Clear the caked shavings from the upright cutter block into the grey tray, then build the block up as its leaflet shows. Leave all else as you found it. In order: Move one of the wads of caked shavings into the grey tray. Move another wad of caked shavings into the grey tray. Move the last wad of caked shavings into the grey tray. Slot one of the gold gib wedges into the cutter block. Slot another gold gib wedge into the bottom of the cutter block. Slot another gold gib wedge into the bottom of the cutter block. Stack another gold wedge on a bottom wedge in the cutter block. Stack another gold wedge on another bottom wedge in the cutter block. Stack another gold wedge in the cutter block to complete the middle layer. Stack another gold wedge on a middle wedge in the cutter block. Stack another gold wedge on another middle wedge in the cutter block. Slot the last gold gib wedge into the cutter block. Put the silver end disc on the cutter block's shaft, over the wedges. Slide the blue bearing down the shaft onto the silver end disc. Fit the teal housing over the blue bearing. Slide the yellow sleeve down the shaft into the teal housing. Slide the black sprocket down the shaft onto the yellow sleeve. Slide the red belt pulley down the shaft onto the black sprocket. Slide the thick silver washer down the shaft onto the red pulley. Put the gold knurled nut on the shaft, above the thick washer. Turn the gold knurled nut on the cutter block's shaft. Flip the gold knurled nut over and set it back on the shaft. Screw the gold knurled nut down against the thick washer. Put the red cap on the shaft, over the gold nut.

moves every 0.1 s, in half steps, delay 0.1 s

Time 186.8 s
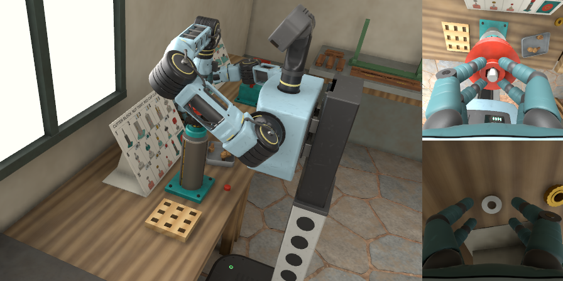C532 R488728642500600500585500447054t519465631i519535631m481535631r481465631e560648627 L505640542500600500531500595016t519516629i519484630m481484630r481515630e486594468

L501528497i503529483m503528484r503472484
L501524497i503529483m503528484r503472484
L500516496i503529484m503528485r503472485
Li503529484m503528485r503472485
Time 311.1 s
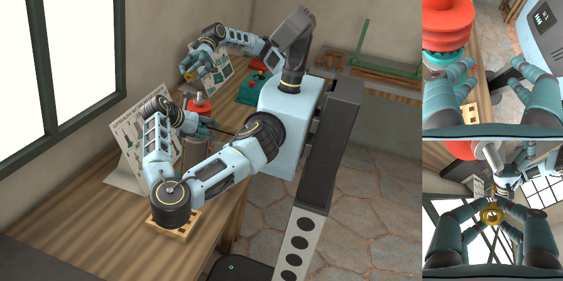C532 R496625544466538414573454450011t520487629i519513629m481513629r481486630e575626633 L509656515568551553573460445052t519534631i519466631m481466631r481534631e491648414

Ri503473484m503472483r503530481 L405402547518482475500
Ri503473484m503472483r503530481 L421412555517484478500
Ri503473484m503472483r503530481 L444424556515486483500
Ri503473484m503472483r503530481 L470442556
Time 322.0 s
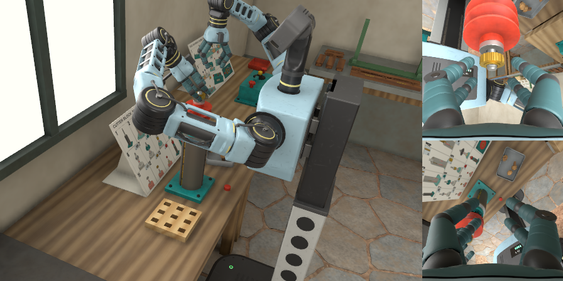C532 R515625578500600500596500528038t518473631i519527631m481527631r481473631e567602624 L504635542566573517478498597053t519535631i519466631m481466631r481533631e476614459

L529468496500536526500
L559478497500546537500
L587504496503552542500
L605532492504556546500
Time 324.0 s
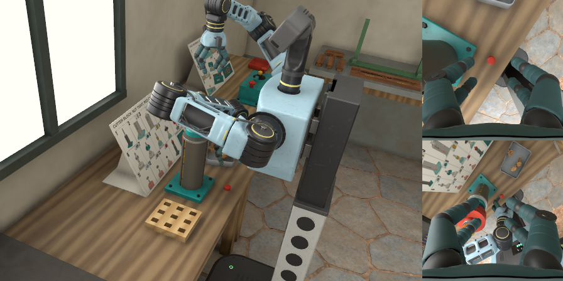C532 R512626567500600500593500538038t518473631i519527631m481527631r481473631e560600620 L539706545506597522599492506053t519535631i519466631m481466631r481533631e481622488

R469516376498472501500 L512614482538558508500
R471518384498472501500 L515588483531544506500
R476522408499478503500e446492445 L512556486521528504500
R485526433499482503500e464498461
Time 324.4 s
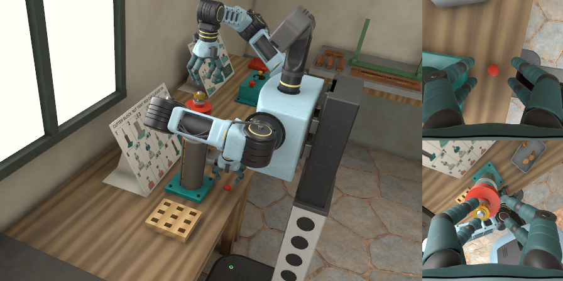C532 R507629548501600500586499551038t518473631i519527631m481527631r481473631e548597610 L541723543512592537597498475053t519535631i519466631m481466631r481533631e480632487

R492532460e480504483
R499538481e488512497
R500540494
R502538499
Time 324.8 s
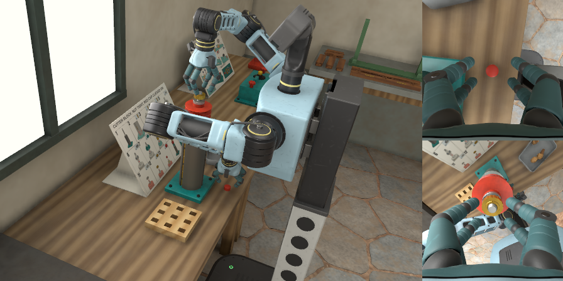C532 R505634542500600500583500556038t518473631i519527631m481527631r481473631e543597605 L541726542513591540596500471053t519535631i519466631m481466631r481533631e479636485

R502528499
hold
hold
hold
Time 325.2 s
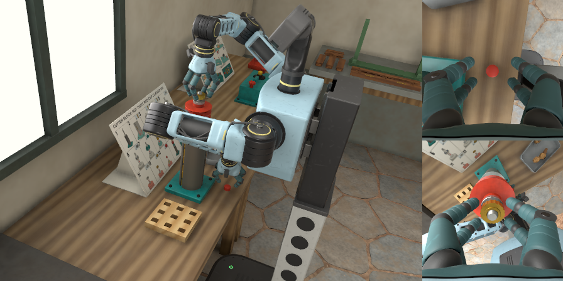C532 R505639542500600500583500556038t518473631i519527631m481527631r481473631e543599606 L541726542513591540596500471053t519535631i519466631m481466631r481533631e479636485

hold
R501500497500506500500t500509500i500491500m500491500r500509500
R501500497500516500500t500512500i500489500m500489500r500512500
R501500497500540500500t500512500i500489500m500489500r500512500
R502498499500566500500t500505500i500489500m500489500r500510500e512482497
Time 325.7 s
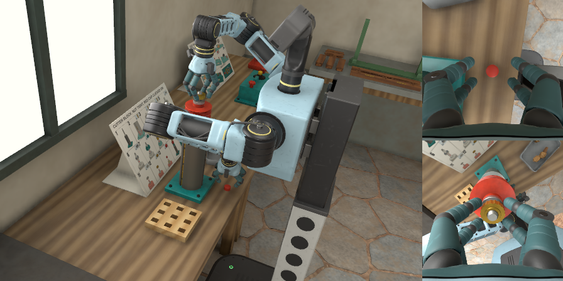C532 R505639542500600500584500554026t518480631i519522631m481522631r481479631e543599606 L541726542513591540596500471053t519535631i519466631m481466631r481533631e479636485

R504498498500596500500t500499500i500501500m500499500r500505500
R504498498500622500500t500504498i500496498m500495498r500504498e521466493
R504500498500638500500t500511496i500488495m500487494r500513494
R502500499500644500500t500517493i500479491m500480491r500520490e526462489
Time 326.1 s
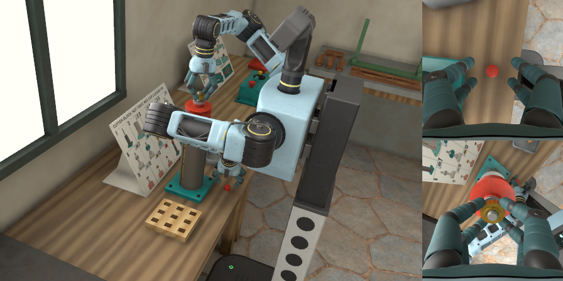C532 R505639541500600500599500512020t518482631i519518631m481517631r481484632e545596605 L541726542513591540596500471053t519535631i519466631m481466631r481533631e479636485

R504498498500646500500i500478491m500479491r500521490
R504498498500648500500e526462485
R504498498500648500500
R504498498500648500500i500480491m500481492e528460479
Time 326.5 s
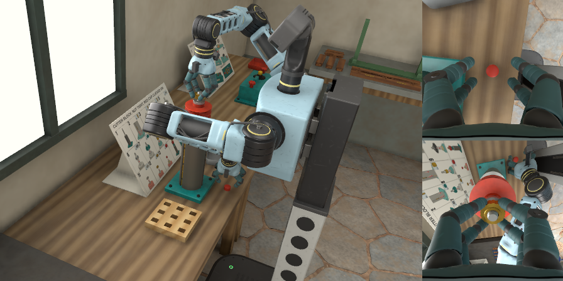C532 R505639542500600500578500438015t519485630i519516630m481515630r481486630e549590604 L541726542513591540596499471053t519535631i519466631m481466631r481533631e479636485

R504498498500648500500
R504498498500648500500e530458474
R504498498500648500500
R504498498500648500500e531460470
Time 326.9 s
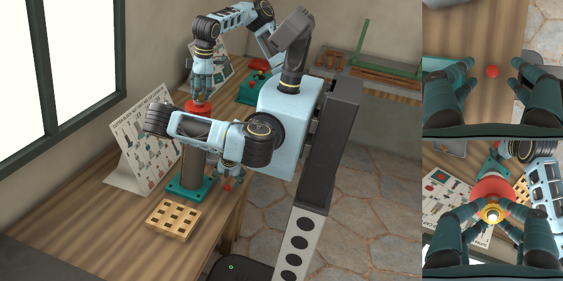C532 R505639542500600500509500400015t519485630i519516630m481515630r481486630e553584601 L541726542513591540596499471053t519535631i519466631m481466631r481533631e479636485

R503498497500648500500e524470475
R503496497500648500500e516480482
R503498497500646500500e507492491
R503498497500646500500e499498498
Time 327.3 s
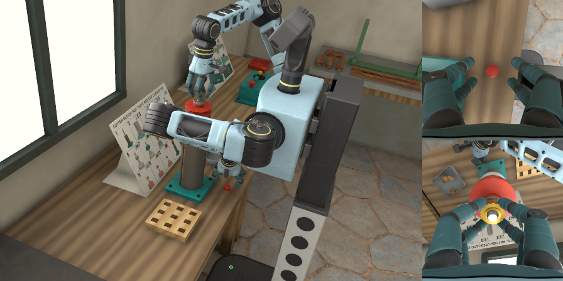C532 R505639542500600500434500425015t519485630i519516630m481515630r481486630e557579597 L541726542513591540596499471053t519535631i519466631m481466631r481533631e479636485

R503498497500646500500e498502501
R503498497500648500500e498502501
R503498497500648500500e498502501
R503498497500648500500e496502502
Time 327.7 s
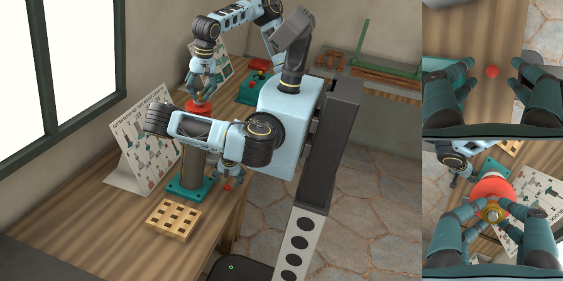C532 R505639542500600500400500496015t519485630i519516630m481515630r481486630e558578596 L541726542513591540596500471053t519535631i519466631m481466631r481533631e479636485

R501498497500648500500e496502502
R501498497500648500500e497502499
R501498497500648500500e497500499
R501498497500648500500e498502501
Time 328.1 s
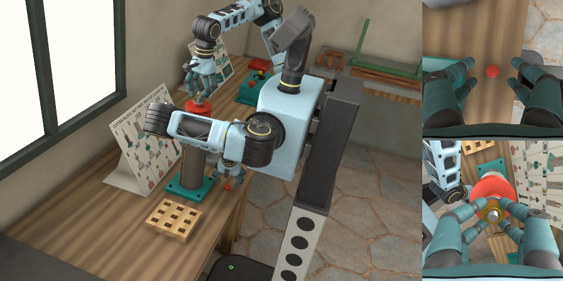C532 R505639542500600499428501569015t519485630i519516630m481515630r481486630e558578597 L541726542513591540596500471053t519535631i519466631m481466631r481533631e479636485

R501498497500648500500
R501498497500644500500
R501498497502628499500
R501496497502604499500
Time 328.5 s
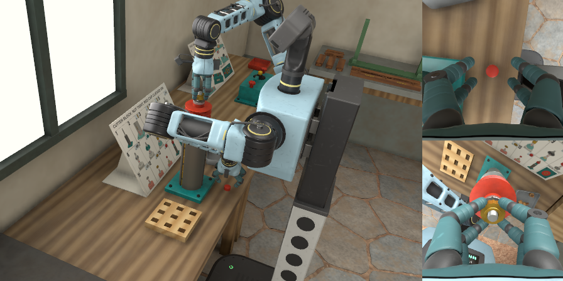C532 R505639542500600499500501600015t519485630i519516630m481515630r481486630e559577596 L541726542513591540596500471053t519535631i519466631m481466631r481533631e479636485

R502496499500568500500
hold
hold
Rt499510497i501486494m501487495r501512495
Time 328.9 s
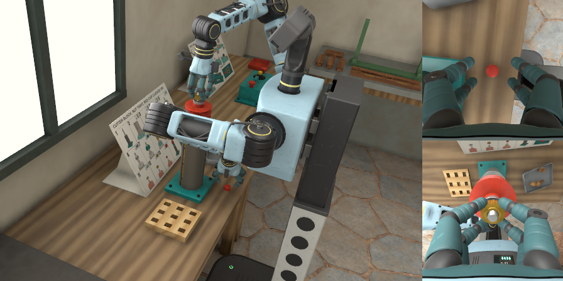C532 R505639541500600500545500589015t519485630i519516630m481515630r481486630e561575593 L541726542513591540596500471053t519535631i519466631m481466631r481533631e479636485

Ri501486494m501487495r501512495
Ri501486494m501487495r501513495
R502498499i501486494m501487494r501513494
hold
R502498499500498500500t500505498i500493497m500493497r500507497
R502498499500492500500t500499500i500499500m500500501r500500501
R502498499500486500500t500498500i500502500m500502500r500498500
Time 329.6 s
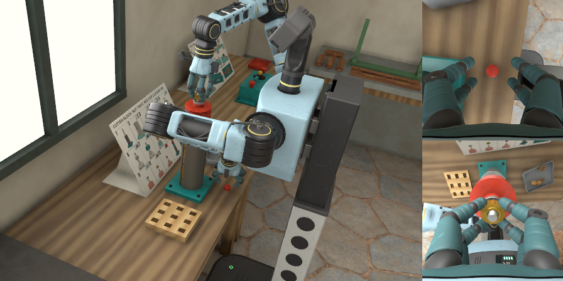C532 R505639542500600500546501589016t519484631i519516630m481516630r481485630e561575593 L541726542513591540596500471053t519535631i519466631m481466631r481533631e479636485

R502498499500480500500t500496500i500504500m500504500r500496500
R502498499500464500500t500491500i500509500m500509500r500491500
R501498497500444500500t500490500i500510500m500510500r500490500e488512512
R502500499500416500500t500494500i500505500m500506500r500492500
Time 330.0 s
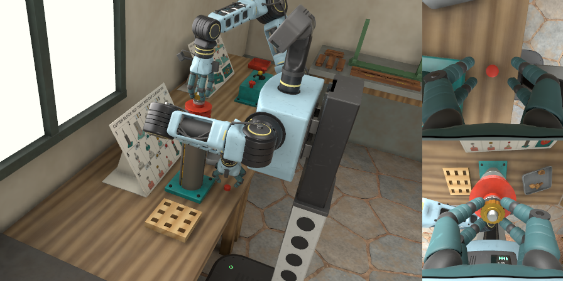C532 R505639542500600499537501593025t519480631i519521631m481520631r481481631e560576594 L541726542513591540596500471053t519535631i519466631m481466631r481533631e479636485

R501500497500392500500r500497500
R502500499500372500500t500501500e470534528
R502500499500364500500
R502500499500358500500
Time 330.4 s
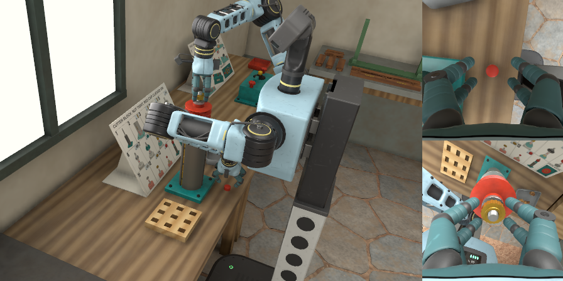C532 R505639541500600500485500599036t519474631i519526631m481526631r481474631e557579597 L541726542513591540596500471053t519535631i519466631m481466631r481533631e479636485

R502500499500358500500e470538526
R502498499500358500500
R502498499500358500500
R504500498500356500500e473538518
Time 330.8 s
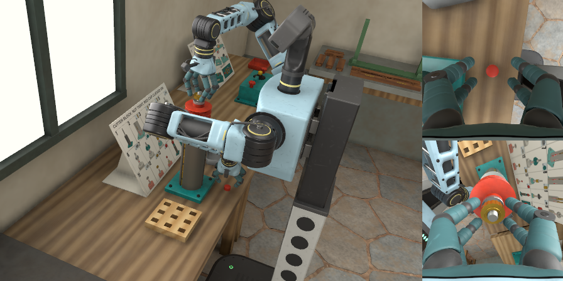C532 R505639542500600500420500560035t519474631i519526631m481526631r481474631e552585601 L541726542513591540596500471053t519535631i519466631m481466631r481533631e479636485

R501500497500356500500
R501500497500356500500
R502500499500358500500e474536511
R502500499500358500500
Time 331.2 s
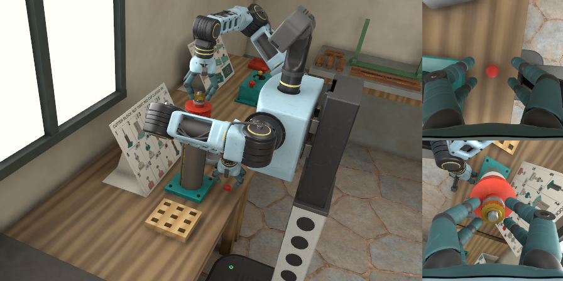C532 R505639542500600500400500495035t519474631i519526631m481526631r481474631e548591604 L541726542513591540596500471053t519535631i519466631m481466631r481533631e479636485

R502500499500358500500
R502498499500356500500e476534506
R501498497500356500500
R501500497500356500500
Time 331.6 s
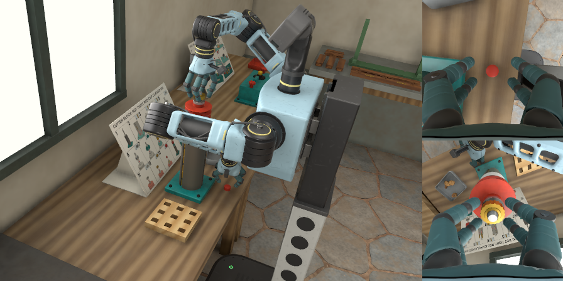C532 R505639542500600500441500420035t519474631i519526631m481526631r481474631e544597606 L541726542513591540596500471053t519535631i519466631m481466631r481533631e479636485

R501500497500358500500e478534500
R502500499502358499500
R502500499502358499500e491514499
R504500498500356500500e493510499
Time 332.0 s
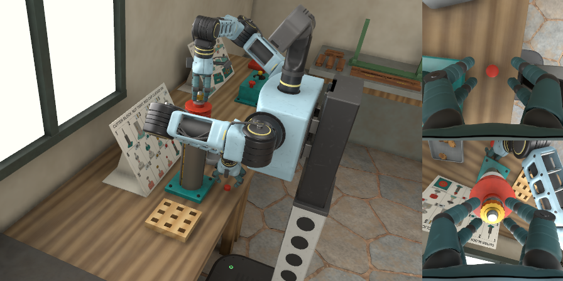C532 R505639542500600500515500401035t519474631i519526631m481526631r481474631e541603606 L541726542513591540596500471053t519535631i519466631m481466631r481533631e479636485

R504498498500356500500e502496499
R504498498500356500500e500502500
R502500499501356502500e500500500
R501500497500356500500e500500500
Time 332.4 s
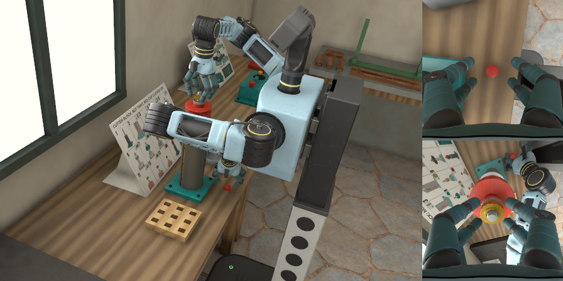C532 R505639542500600500581500441035t519474631i519526631m481526631r481474631e540603606 L541726542513591540596500471053t519535631i519466631m481466631r481533631e479636485

R501500497500356500500
R502498499500358500500e500500500
R502498499500358500500e498504501
R502500499500368500500
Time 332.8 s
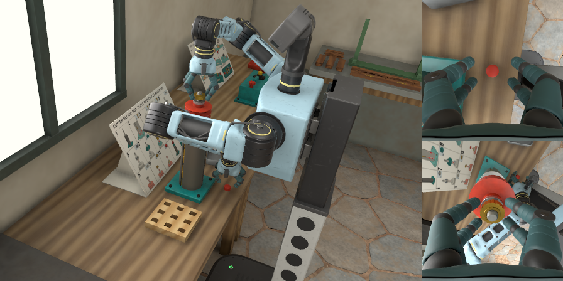C532 R505639541500600500599500516035t519474631i519526631m481526631r481474631e539604606 L541726542513591540596500471053t519535631i519466631m481466631r481533631e479636485

R502500499500386500500
R502500499498416501500
R502498499498450501500
hold
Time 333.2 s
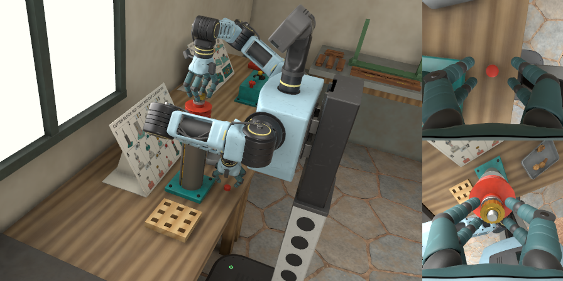C532 R505639542500600500569500572035t519474631i519526631m481526631r481474631e538606606 L541726542513591540596500471053t519535631i519466631m481466631r481533631e479636485

hold
hold
hold
hold
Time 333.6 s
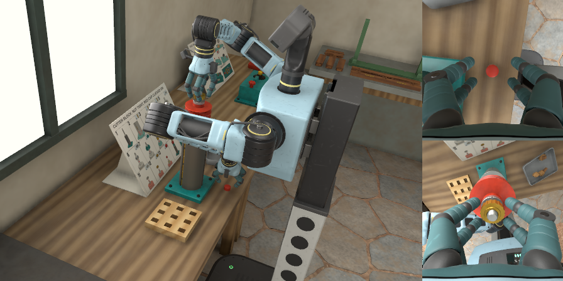C532 R505639542500600499561500579035t519474631i519526631m481526631r481474631e538607606 L541726542513591540596500471053t519535631i519466631m481466631r481533631e479636485

R502500499500508500500t500512500i500489500m500489500r500512500
R502500499501518502500
R501500497501540502500t500512500i500488500m500489500r500512500e506486500
R501500497502564499500t500501500i500495500m500495500r500506500
R504500498500596500500t500504498i500496498m500496498r500505498e514472498
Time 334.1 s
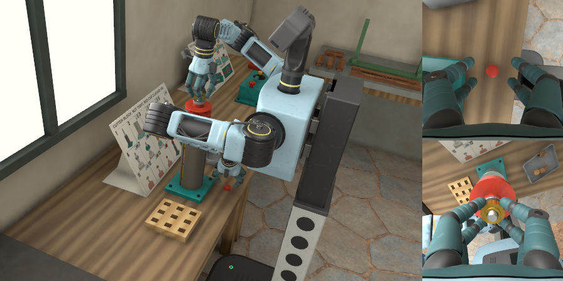C532 R505639542500600500568500574017t519484632i519517631m481518631r481483632e538607606 L541726542513591540596500471053t519535631i519466631m481466631r481533631e479636485

R504500498500620500500t500509496i500488495m500487495r500513495
R504500498500636500500t500515493i500480490m500479490r500520490e522466500
R502498499500642500500t499516493i500478490m500478490r500522489
R504498498500644500500t499514494
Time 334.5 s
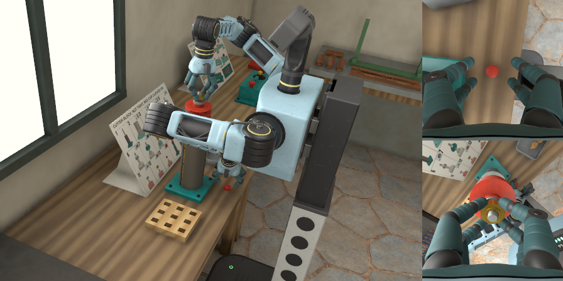C532 R505639542500600500597500524015t519485631i519516631m481516631r481485631e541602606 L541726542513591540596499471053t519535631i519466631m481466631r481533631e479636485

R504498498500644500500e521464493
R504498498500646500500
R504498498500646500500i500480491m500480491e524460490
R504496498500646500500
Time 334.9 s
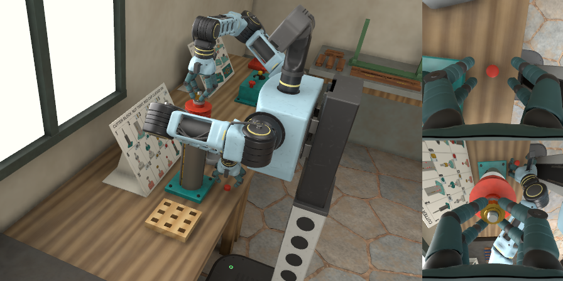C532 R505640542500600500586500448013t519486630i519515630m481515630r481485631e544597606 L541726542513591540596499471053t519535631i519466631m481466631r481533631e479636485

R503496497500644500500e525462487
R503498497500644500500
R503498497500646500500e525462483
R503498497500646500500
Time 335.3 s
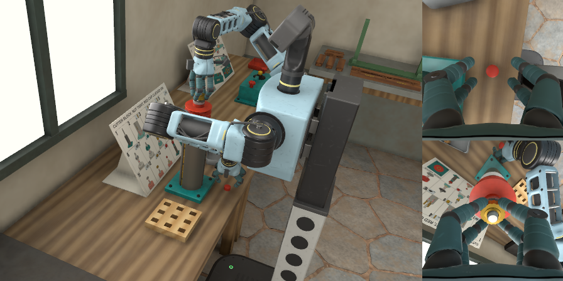C532 R505640542500600500523500403013t519486630i519515630m481515630r481485631e548591604 L541726542513591540596499471053t519535631i519466631m481466631r481533631e479636485

R503498497500646500500e526460480
R503498497500646500500
R503496497500644500500e528460475
R503496497500644500500
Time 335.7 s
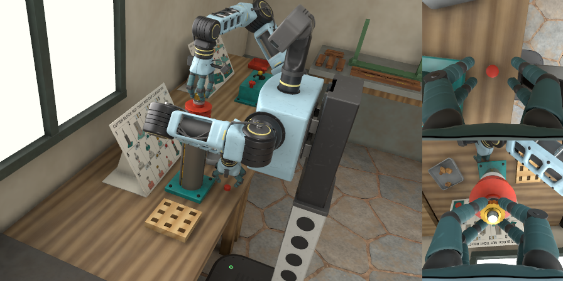C532 R505640542500600500446500416013t519486630i519515630m481515630r481485631e552585601 L541726542513591540596499471053t519535631i519466631m481466631r481533631e479636485

R501496497500644500500e531462470
R501498497500646500500e521474478
R501498497500646500500e512486486
R501498497500646500500e505496496
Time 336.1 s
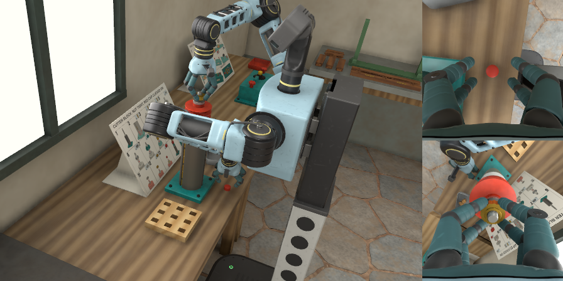C532 R505640542500600500402500479013t519486630i519515630m481515630r481485631e557579597 L541726542513591540596500471053t519535631i519466631m481466631r481533631e479636485

R501498497500646500500e502498499
R501498497500646500500e499502503
R501498497500646500500e502498499
R501498497500644500500e501498497
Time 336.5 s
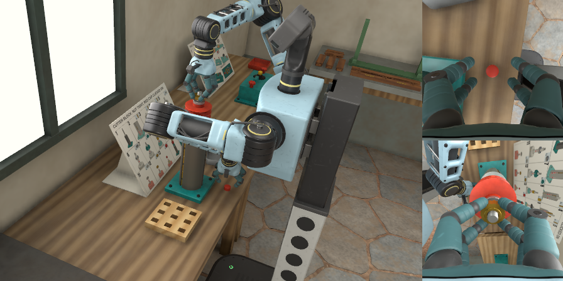C532 R505640542501600500417501556013t519486630i519515630m481515630r481485631e558578596 L541726542513591540596500471053t519535631i519466631m481466631r481533631e479636485

R502498499501644502500e502498499
R502498499502646499500
R502498499502642499500
R502498499500626500500
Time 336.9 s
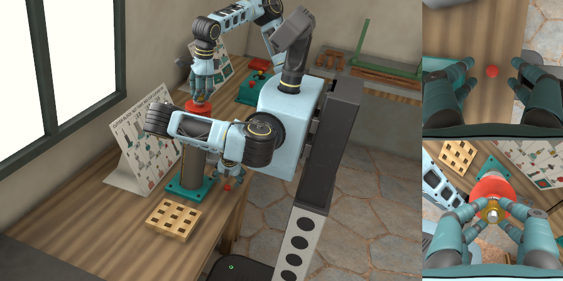C532 R505640542500600500481500598013t519486630i519515630m481515630r481485631e558578596 L541726542513591540596500471053t519535631i519466631m481466631r481533631e479636485

R502498499501602502500
R504496498501566502500
R502496499500536500500
hold
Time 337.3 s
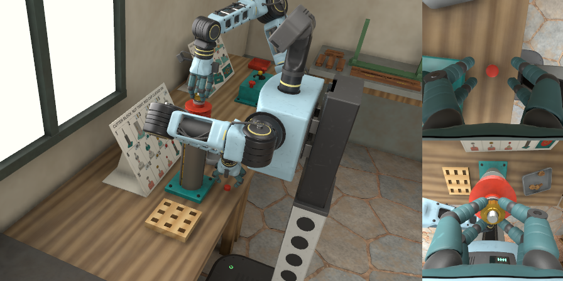C532 R505640542500600500541500591013t519486630i519515630m481515630r481485631e561575593 L541726542513591540596500471053t519535631i519466631m481466631r481533631e479636485

hold
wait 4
R504494498
hold
hold
